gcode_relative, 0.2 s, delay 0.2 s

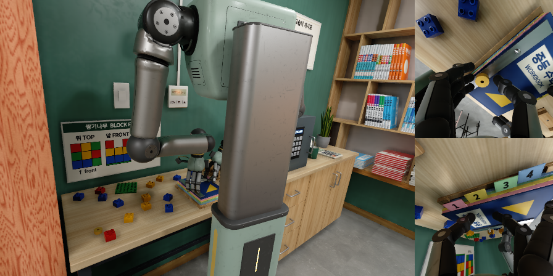R 323 -76 58, -3 52 -85, -100 4 6, 31, tips 0 -25 145, 23 103 129, 0 24 147, -23 103 129. L 243 28 65, -5 3 -100, 80 -60 -6, 35, tips 0 27 145, 23 -25 146, 0 -26 146, -23 -25 147. Base. Camera -562 388 534, 86 -43 -26, -43 -90 7

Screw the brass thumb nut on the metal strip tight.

T1 G91 G1 X0.0 Y0.0 Z0.0 A0.0 B0.0 C0.0 S33.2
T2 G91 G1 X-0.4 Y0.5 Z-4.3 A-0.1 B0.1 C4.0 S35.2
